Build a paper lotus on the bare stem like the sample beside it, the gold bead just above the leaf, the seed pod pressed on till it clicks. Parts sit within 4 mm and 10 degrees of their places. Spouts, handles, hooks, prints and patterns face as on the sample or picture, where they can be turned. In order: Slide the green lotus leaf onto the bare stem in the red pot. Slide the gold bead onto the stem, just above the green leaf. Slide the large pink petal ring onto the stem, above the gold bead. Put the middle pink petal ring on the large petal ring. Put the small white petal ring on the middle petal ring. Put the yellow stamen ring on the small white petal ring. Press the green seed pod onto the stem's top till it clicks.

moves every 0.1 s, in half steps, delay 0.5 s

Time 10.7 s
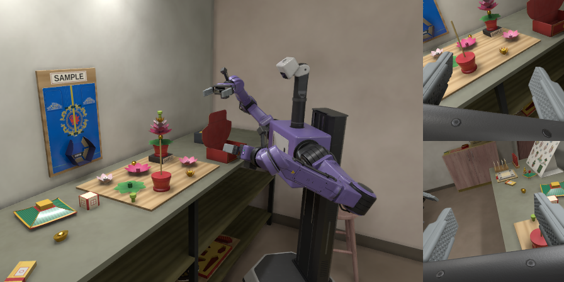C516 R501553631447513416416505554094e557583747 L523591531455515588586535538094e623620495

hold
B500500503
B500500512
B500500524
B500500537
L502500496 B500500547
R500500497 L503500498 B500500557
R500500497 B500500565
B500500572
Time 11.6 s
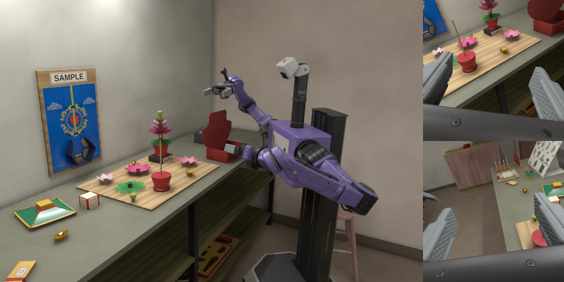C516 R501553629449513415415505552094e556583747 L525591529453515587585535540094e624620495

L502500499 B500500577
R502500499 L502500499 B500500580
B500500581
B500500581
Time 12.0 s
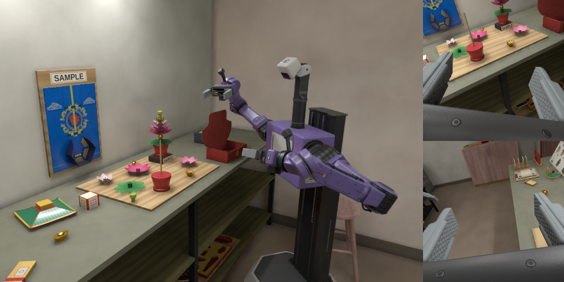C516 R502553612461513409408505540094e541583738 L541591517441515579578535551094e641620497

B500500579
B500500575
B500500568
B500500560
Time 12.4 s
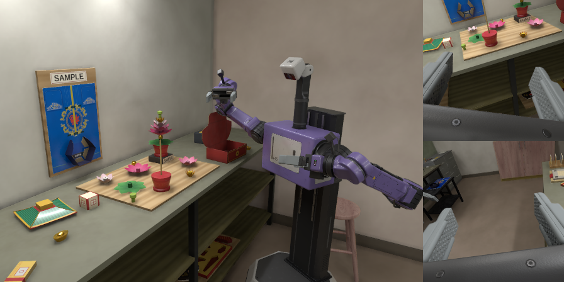C516 R509553587483513402402505518094e519583719 L568591503425515564565535568094e669620506

B500500551
B500500541
L498500501 B500500530
R497500502 B500500518
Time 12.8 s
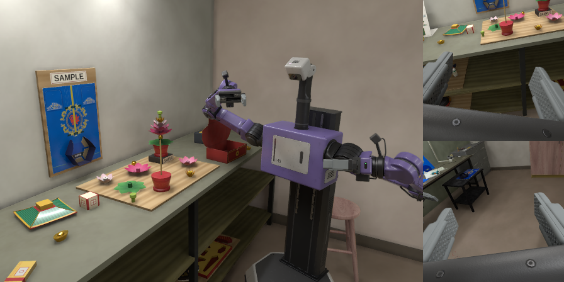C516 R521553565505513401400505496094e501583695 L597591495412515546548535580094e696620521

L496500501
hold
hold
hold
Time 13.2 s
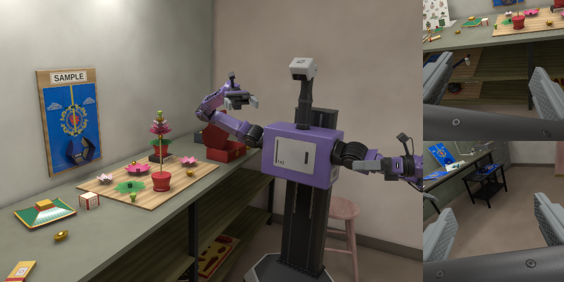C516 R531553552519513403402505482094e492583676 L616591494407515533536535586094e712620535

hold
hold
R500494500 L500494500
R500482500e500482500 L500482500e500482500
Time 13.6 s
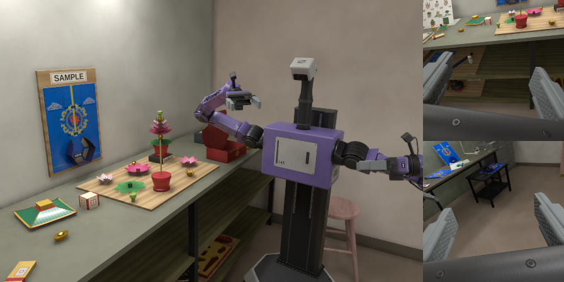C516 R533553551521513403402505480094e491583673 L618591494406515531534535587094e715620538

R500466500e500466500 L500466500e500466500
R501448502e500450500 L500448500e500450500
R501434502e500440497 L501434502e499440498
R500430500e500436497 L500430500e499436498
R500432500e502436499 L500432500e499436498
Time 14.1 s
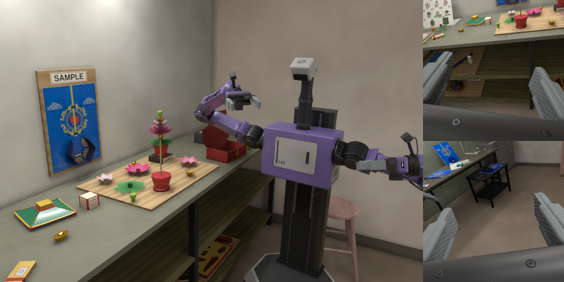C516 R532553551521513403402505480094e491583673 L618591494406515531534535587094e714620538

R500440500e500440500 L500440500e500440500
R500444500e500442500 L500444500e500442500
R500444500e500442500 L498444501e500442500
R500444500e500442500 L498442501e500444500
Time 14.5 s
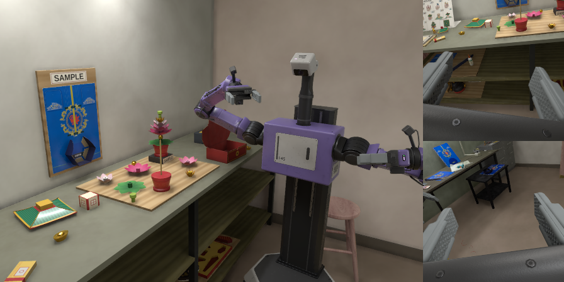C516 R533546551521513403402505480094e491577673 L618584494406515531534535587094e714613538

R498446501e500444503 L500446500e501444502
R500456500e498450504 L500456500e501450504
hold
R500488500
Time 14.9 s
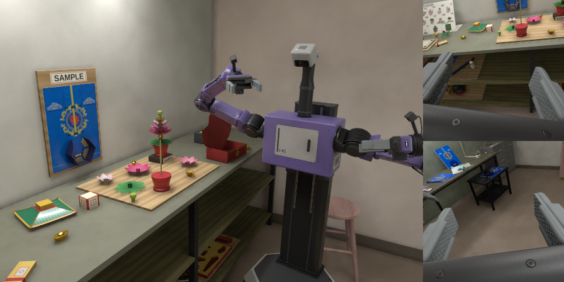C516 R533536551521513403402505480094e491567672 L618574494406515531534535587094e714603538

L500496500
hold
hold
hold
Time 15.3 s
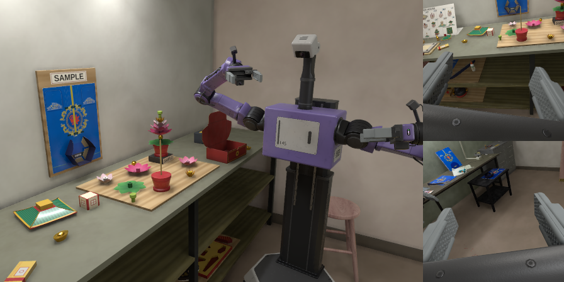C516 R532527551521513403402505480094e491558673 L618566494406515531534535587094e714595538

R482510509502502499500
R460522516504506499494
R429540526507512499500
R408552534510516500496
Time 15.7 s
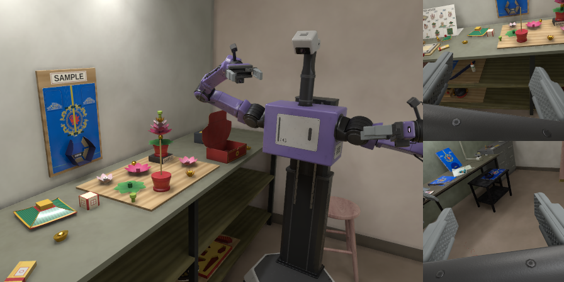C516 R532526551521513403402505480094e491556673 L618564494406515531534535587094e714593538

R391562540512518499500
R385568544513518497495
R382572544513518497500
R381574545513520497496
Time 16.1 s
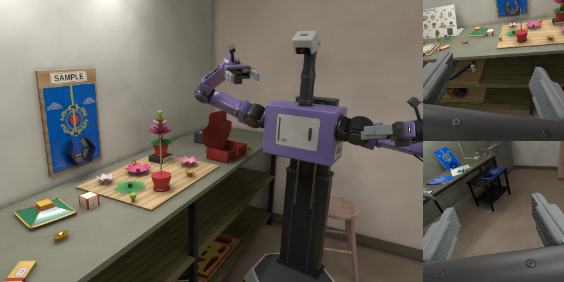C516 R529528552519514403402505482088e491558674 L618564494406515531534535587094e714593538

R379576544514520499500
R381576545514520499496
R381576545514520499500
R382578544515520496496
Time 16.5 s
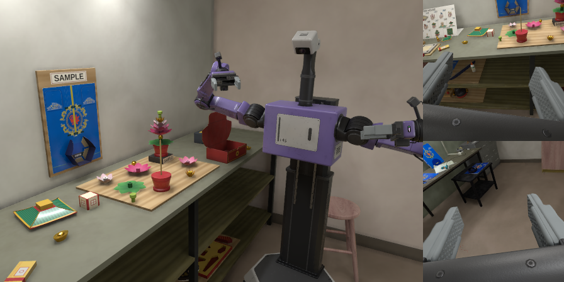C516 R512537558510520402401507491079e491568681 L618564494406515531535535587094e714593538

R382578544515520496500
R382580544516522498496
R384582543514522499500
R384582543514522499496
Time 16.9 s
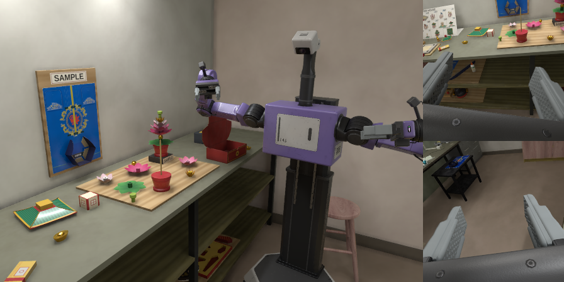C516 R493549565500526404400508502071e493579689 L618564494406515531535535587094e714593538

R387584543514520499500
R387584543513520497496
R388588542513520497500
R388590542513520497496
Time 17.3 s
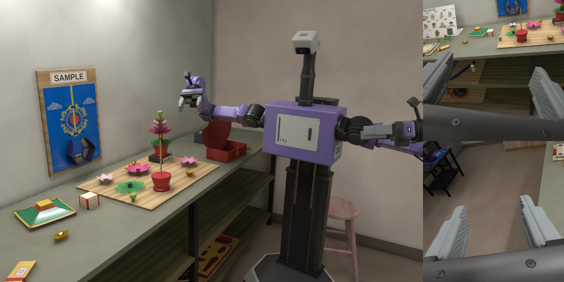C516 R475562572490534406401509514063e496586693 L618564494406515531534535587094e714593538

R391592542514522499500
R392594541514522499497
R395596541514522499500
R397598540514522499496
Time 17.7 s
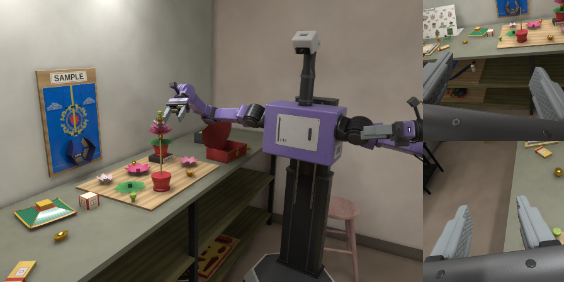C516 R456575579480541411404509525055e498591696 L618564494406515531534535587094e714593538

R398602539514520499500
R402606537514520499500
R406610536514522499500
R412614533513522497493
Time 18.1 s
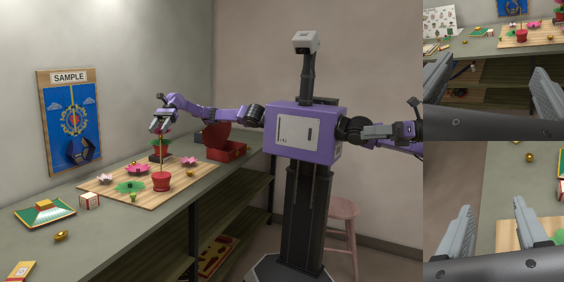C516 R439590586471547417407508537048e499592697 L618564494406515531534535587094e714593538

R419620530513522497500
R428626528513520497500
R439628523514520499500
R454626519512518499500
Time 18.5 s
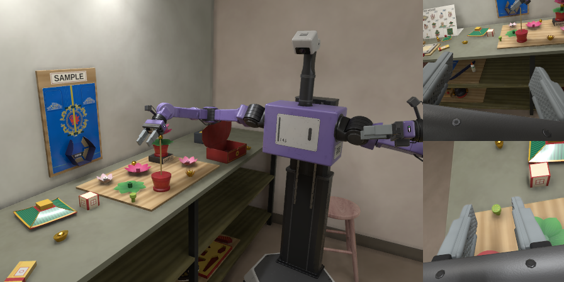C516 R423606592463554424412506547044e498591696 L618564494406515531534535587094e714593538

R469606512510514500500
R482582506507510499500
R492550503
R498526501
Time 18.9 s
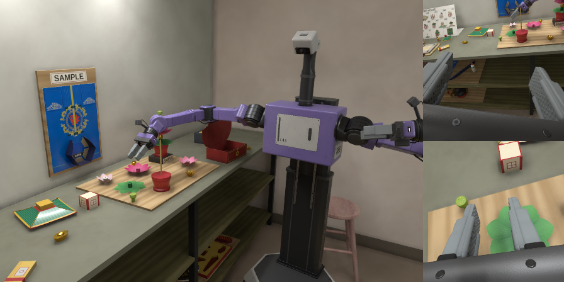C516 R410625597456560433418503557037e495588692 L618564494406515531534535587094e714593538

R500510500500502500500
hold
hold
hold
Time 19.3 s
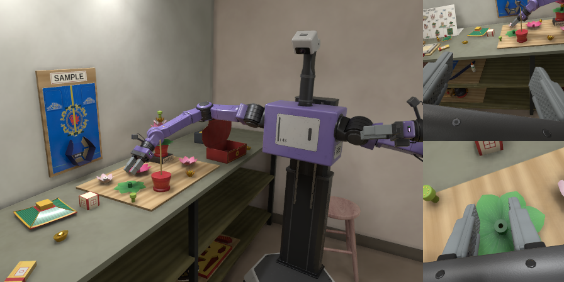C516 R405642599452564440422500563037e492584687 L618564494406515531534535587094e714593538

R499516498500500500495
R496532498
R496548498
R494554499
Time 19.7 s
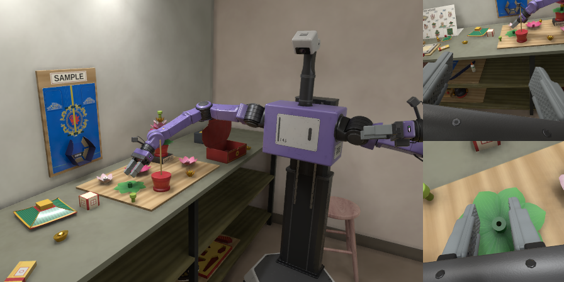C516 R405644599451564441423500564037e491583685 L618564494406515531534535587094e714593538

R497552500
R498544501
R500528500
R500516500
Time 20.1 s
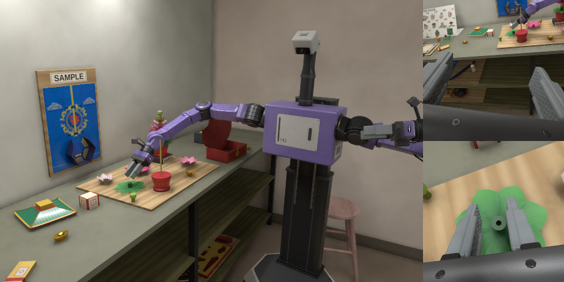C516 R405647598451564441423500564032e490583684 L618564494406515531534535587094e714593538

hold
hold
hold
hold
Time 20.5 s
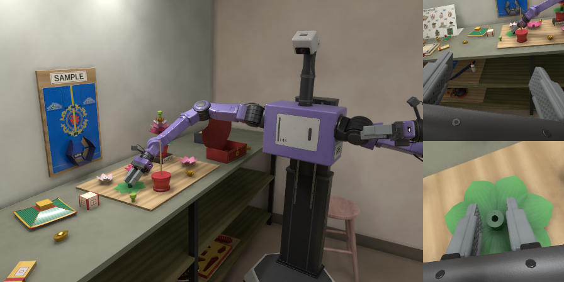C516 R404655598451564441423500564032e488582680 L618564494406515531534535587094e714593538

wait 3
R502498499
hold
hold
R500500500
hold
hold
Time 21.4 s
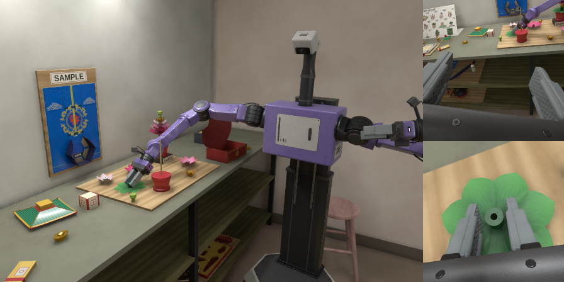C516 R404656598451564441423500564032e488582679 L618564494406515531534535587094e714593538

R500500500500500500486
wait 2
R500500500500500500496
R500488500500502500500
R500468500500504500500
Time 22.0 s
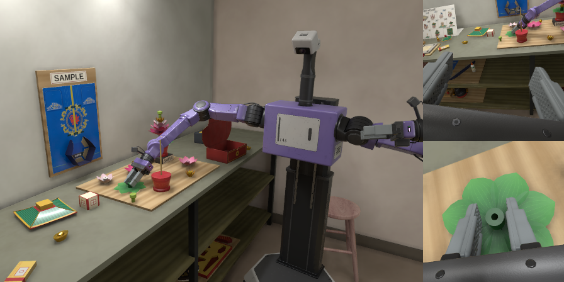C516 R404656598451564441423500564032e488582679 L618564494406515531534535587094e714593538

R504438502500508500500
R509408508500514500500
R519386518500518500500
R529374528500520500500e545550574
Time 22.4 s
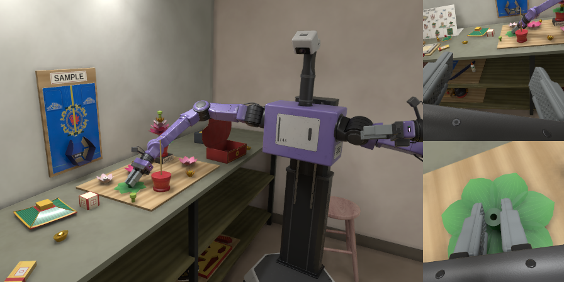C516 R404656598451564441423500564021e488582679 L618564494406515531534535587094e714593538

R537370537501522502500
R543370548501522502500
R550374555501522502500
R557378560501522502500
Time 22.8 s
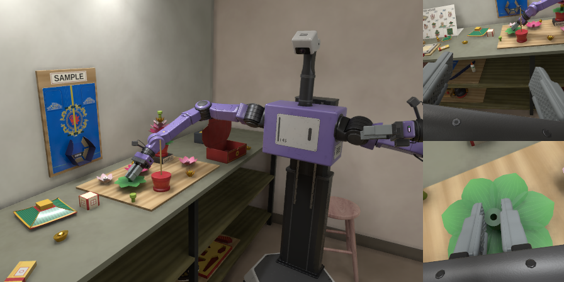C516 R405646599449564443426501567021e490582683 L618564494406515531535535587094e714593538

R561384562500522500500
R565388563500520500500
R568394564502520499500
R568400564503518500500
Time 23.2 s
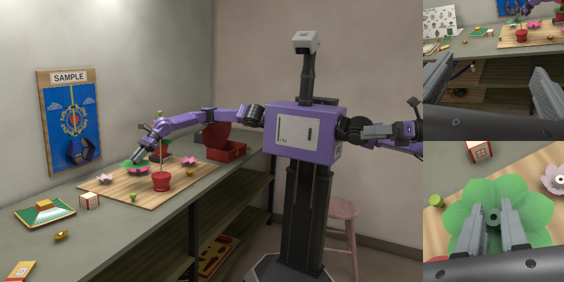C516 R411626604442564449434500575021e497590694 L618564494406515531535535587094e714593538

R563414557503516500500
R551432546502512499500
R537454532502508499500
hold
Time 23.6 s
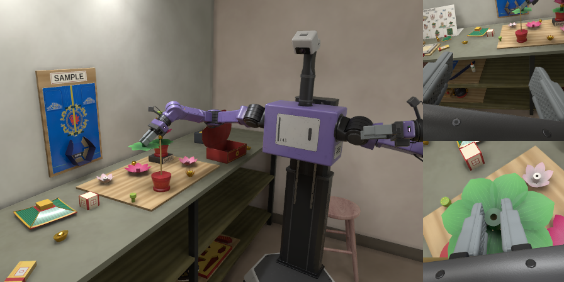C516 R421608614436563456444501583021e504596701 L618564494406515531535535587094e714593538

hold
hold
hold
R508500481
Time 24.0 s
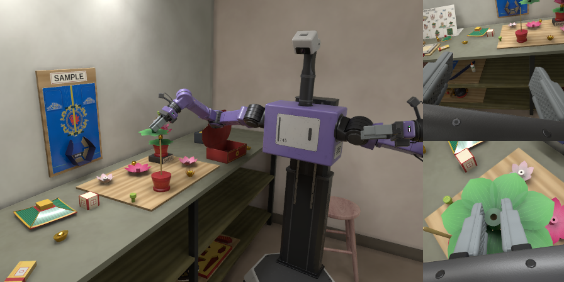C516 R430594622433563462451500587021e509599704 L618564494406515531535535587094e714593538

R515500458
R525500425
R533500400
R538498386
R538500389
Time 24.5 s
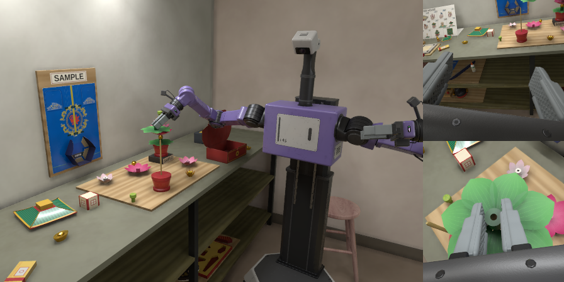C516 R432592624432564463452500588021e509599705 L618564494406515531534535587094e714593538

R531504413
R520508438
R511514466
R506516485
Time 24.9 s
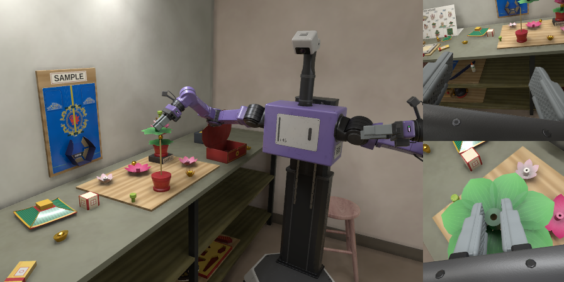C516 R435592615432564463452500588021e505595702 L618564495406515531534535587094e714593538

R503520495
R502522499
R500530500
R500540500
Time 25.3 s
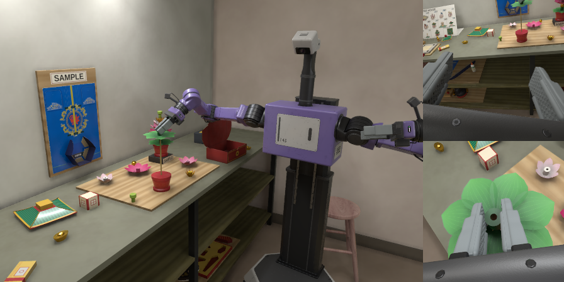C516 R440593599432564464452499588021e498588695 L618564494406515531534535587094e714593538

R500564500
R500588500
R500604500
R501612502
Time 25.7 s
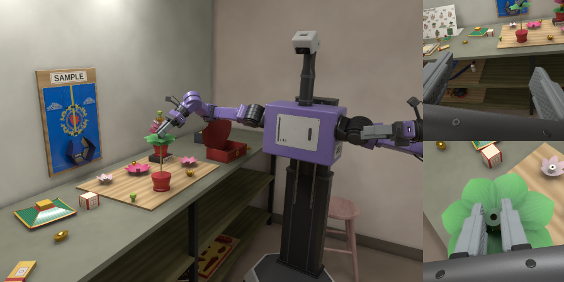C516 R441595597432564463452500588021e497587695 L618564494406515531534535587094e714593538

R501616502
R503616500
R502610499
R503598500
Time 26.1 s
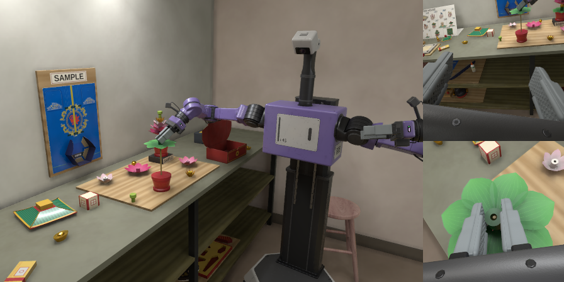C516 R441604597432564463452500588021e499589696 L618564494406515531535535587094e714593538

R502578499
R503558500
R502534499
hold
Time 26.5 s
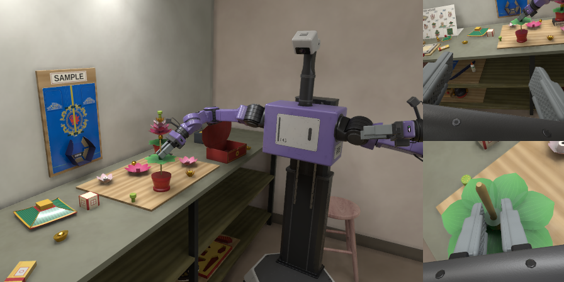C516 R441622597432564463452500588021e501591698 L618564494406515531535535587094e714593538

hold
hold
hold
R502498499500500500511
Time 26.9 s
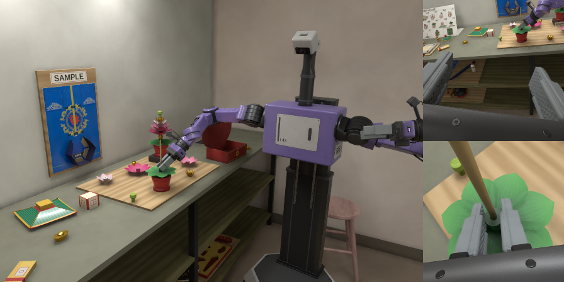C516 R441636597432564463452500588021e500592698 L618564494406515531535535587094e714593538

hold
hold
hold
R498500501
hold
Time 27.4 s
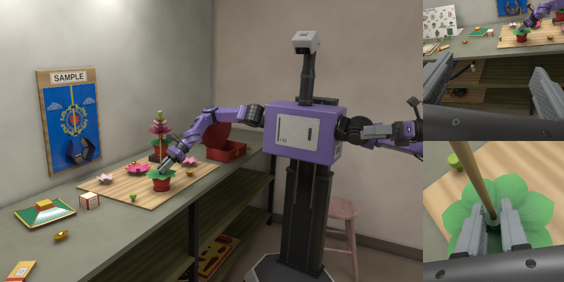C516 R441638597432564463452500588021e500592698 L618564494406515531534535587094e714593538

hold
hold
hold
hold
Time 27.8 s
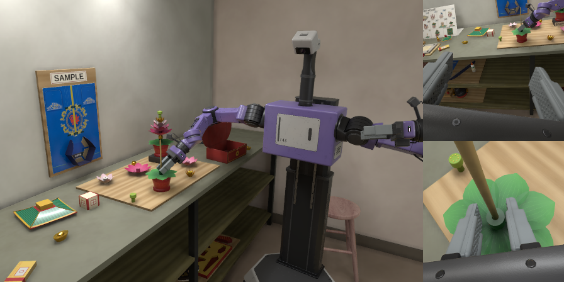C516 R441638597432564463452500588032e500592698 L618564494406515531534535587094e714593538

R513486507500506500500
R525472516499514498500
R538458526500520497500
R540454535500526497500
R525460544500528497500
R503472556499532496500
R470486575499536496500
